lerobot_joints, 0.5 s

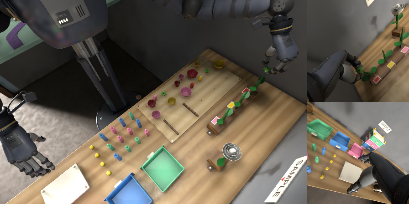R joints 43 82 -63 133 -141 59 -117, 431 -310 213, 0 0 -100, 100 0 0, 96, tips 15 -12 123, 21 106 124, 4 106 125, -13 107 122, -28 104 102. L joints 42 42 4 57 50 -76 -32, 617 546 215, -1 -4 -100, -99 15 1, 13, tips 14 -28 125, 24 -56 125, 6 -56 125, -10 -43 56, -22 -42 51. Torso joints 819. Base. Camera 772 -32 742, -48 21 -85, 54 84 -10
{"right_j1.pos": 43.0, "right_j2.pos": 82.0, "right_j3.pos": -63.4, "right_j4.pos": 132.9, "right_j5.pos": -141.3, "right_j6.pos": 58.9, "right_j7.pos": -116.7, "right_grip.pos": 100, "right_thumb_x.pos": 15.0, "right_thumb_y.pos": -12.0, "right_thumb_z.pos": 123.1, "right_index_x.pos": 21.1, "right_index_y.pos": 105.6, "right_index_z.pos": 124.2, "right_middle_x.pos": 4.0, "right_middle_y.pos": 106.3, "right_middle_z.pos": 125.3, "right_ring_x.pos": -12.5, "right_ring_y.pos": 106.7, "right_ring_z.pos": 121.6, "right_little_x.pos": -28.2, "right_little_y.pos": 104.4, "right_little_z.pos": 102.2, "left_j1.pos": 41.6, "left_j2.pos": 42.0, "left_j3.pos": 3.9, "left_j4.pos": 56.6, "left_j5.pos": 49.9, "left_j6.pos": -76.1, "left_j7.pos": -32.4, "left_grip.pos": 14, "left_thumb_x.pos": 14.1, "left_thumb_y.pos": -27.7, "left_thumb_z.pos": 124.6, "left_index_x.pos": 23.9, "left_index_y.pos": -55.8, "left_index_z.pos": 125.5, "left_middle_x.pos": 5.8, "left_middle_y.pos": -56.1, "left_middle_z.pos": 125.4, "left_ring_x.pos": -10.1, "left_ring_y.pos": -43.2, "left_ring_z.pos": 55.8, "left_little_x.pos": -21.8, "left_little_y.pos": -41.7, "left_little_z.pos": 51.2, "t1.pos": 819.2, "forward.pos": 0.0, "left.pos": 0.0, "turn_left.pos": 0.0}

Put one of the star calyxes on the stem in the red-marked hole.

{"right_j1.pos": 43.0, "right_j2.pos": 82.0, "right_j3.pos": -63.4, "right_j4.pos": 132.9, "right_j5.pos": -141.3, "right_j6.pos": 58.9, "right_j7.pos": -116.7, "right_grip.pos": 100, "right_thumb_x.pos": 14.9, "right_thumb_y.pos": -12.0, "right_thumb_z.pos": 123.1, "right_index_x.pos": 21.1, "right_index_y.pos": 105.6, "right_index_z.pos": 124.2, "right_middle_x.pos": 3.9, "right_middle_y.pos": 106.3, "right_middle_z.pos": 125.3, "right_ring_x.pos": -12.6, "right_ring_y.pos": 106.7, "right_ring_z.pos": 121.6, "right_little_x.pos": -28.2, "right_little_y.pos": 104.3, "right_little_z.pos": 102.2, "left_j1.pos": 40.4, "left_j2.pos": 41.2, "left_j3.pos": 4.0, "left_j4.pos": 54.9, "left_j5.pos": 49.9, "left_j6.pos": -73.6, "left_j7.pos": -33.9, "left_grip.pos": 0, "left_thumb_x.pos": 14.9, "left_thumb_y.pos": -40.8, "left_thumb_z.pos": 121.6, "left_index_x.pos": 22.3, "left_index_y.pos": -49.0, "left_index_z.pos": 122.9, "left_middle_x.pos": 5.6, "left_middle_y.pos": -49.6, "left_middle_z.pos": 122.6, "left_ring_x.pos": -10.2, "left_ring_y.pos": -43.5, "left_ring_z.pos": 55.5, "left_little_x.pos": -21.1, "left_little_y.pos": -41.0, "left_little_z.pos": 51.9, "t1.pos": 819.2, "forward.pos": 0.0, "left.pos": 0.0, "turn_left.pos": 0.0}
